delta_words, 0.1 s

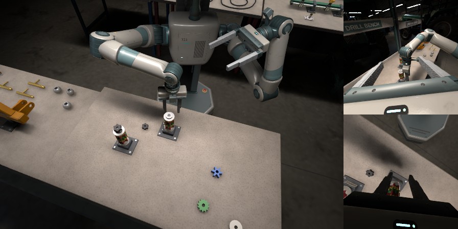R 4 769 545, 0 100 0, 100 1 8, 58. L 193 452 584, -90 26 -36, -37 -1 93, 128. Base. Camera 872, 0 83 56, 100 0 0

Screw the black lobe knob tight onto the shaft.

R left 46 up 1 away 4 tipaway 1 cw 11 L left 1 tipaway 0 B500500500
